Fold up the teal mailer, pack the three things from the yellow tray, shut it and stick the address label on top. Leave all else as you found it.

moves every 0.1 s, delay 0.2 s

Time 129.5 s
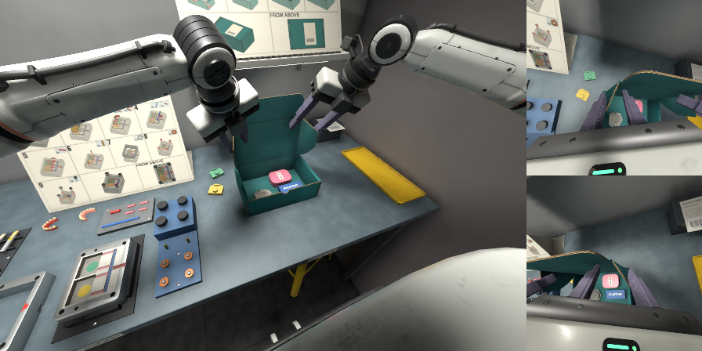C544 R530573368462584538592536513066e615532298 L483574350500585552580468551038e423527272 E478544

R498504494502497499480e502498497 L501518498506507515493
R498504495502494498500 L500517498507508515500
R499502496502494498496 L500517498507508515496
R499502497502496498500 L500516499506507513500
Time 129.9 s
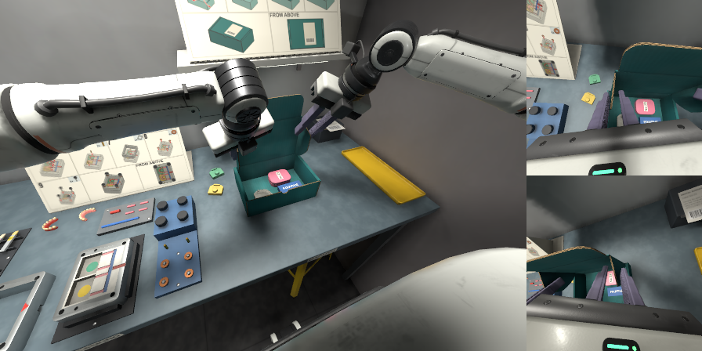C544 R530575365463584538592537509030e616532297 L484581348484579559588484545023e428527274 E478544

R499502498502497498500 L500512499505505510500
L500507499503503506500
R499501499
hold
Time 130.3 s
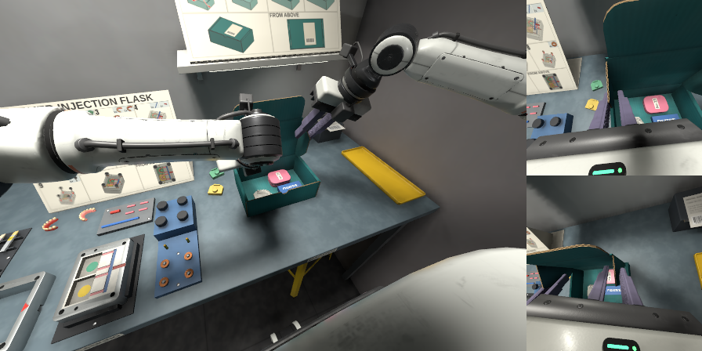C544 R530576363463584539593534516026e617533296 L484588347476569568594498534019e431528275 E478544

L500500501500500500481
Le500496499
hold
hold
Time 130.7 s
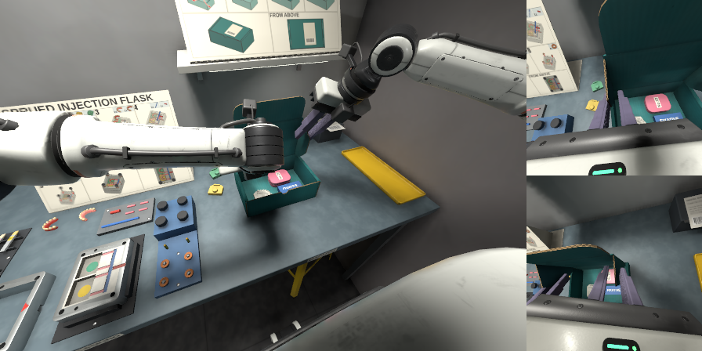C544 R530576363463584539593533517026e617533296 L484588347476568569594500533019e431528275 E478544

hold
hold
R500501500
R501503496502498500500 L502502498504500501500
R503506492504497500500 L503504496509500503500
